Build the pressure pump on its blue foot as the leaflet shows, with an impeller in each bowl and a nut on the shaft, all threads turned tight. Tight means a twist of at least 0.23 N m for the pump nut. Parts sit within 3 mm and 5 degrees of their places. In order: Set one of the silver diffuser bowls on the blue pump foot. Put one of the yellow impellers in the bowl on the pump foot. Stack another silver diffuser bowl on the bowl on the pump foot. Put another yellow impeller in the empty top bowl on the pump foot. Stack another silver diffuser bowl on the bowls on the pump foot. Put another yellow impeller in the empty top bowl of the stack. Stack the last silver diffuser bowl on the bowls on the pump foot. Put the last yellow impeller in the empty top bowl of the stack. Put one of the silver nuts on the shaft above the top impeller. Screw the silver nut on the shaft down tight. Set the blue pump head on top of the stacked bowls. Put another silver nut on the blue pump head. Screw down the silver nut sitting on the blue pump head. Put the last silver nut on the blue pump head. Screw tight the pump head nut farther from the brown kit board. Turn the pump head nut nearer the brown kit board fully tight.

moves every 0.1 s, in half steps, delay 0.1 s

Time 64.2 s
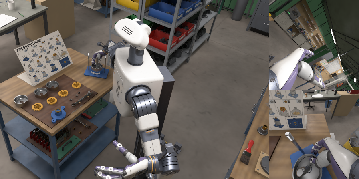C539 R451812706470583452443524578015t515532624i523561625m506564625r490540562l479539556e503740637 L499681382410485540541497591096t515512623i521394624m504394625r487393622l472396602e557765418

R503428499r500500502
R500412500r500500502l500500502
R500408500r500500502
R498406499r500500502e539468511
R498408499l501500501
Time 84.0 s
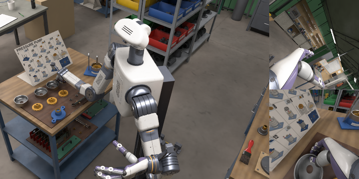C539 R385822645442581503534521592007t515536624i524557625m506559625r490540566l478539560e468773565 L499681382410485540541497591096t515512623i521394624m504394625r487393622l472396602e557765418

Rt499504500i500495500m500496500
Rt499504500i500495500m500496500
Rt500501500i500498500m501500500
Rt501512495i498494497m500495497r500500498l500500499
Rt503524489i497489494m499490494r500500497l501500497
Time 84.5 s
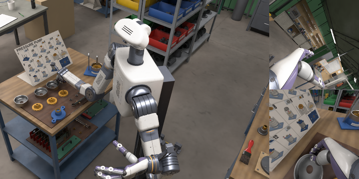C539 R385821645442581503534521592001t515538625i524552626m507556626r490540566l478539560e468773565 L499681382410485540541497591096t515512623i521394624m504394625r487393622l472396602e557765418

Rt504532484i496485493m498486492
Rt505530485r500500497
Rr500500497l501500497
R502496501i494488494m503486493
R500478500r500500497
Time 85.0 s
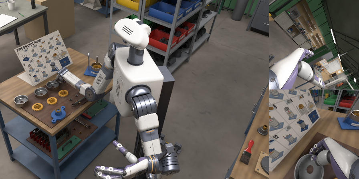C539 R385821645442581503534521592000t514541624i526550625m501554624r490540562l479539556e468773565 L499681382410485540541497591096t515512623i521394624m504394625r487393622l472396602e557765418

R500452500i494487494r500500497l500500498
R501426503e498498499
R506410506500496500500t508530485i496489494r500501497l500500498
R523408520500490500500
R537414535498482499500
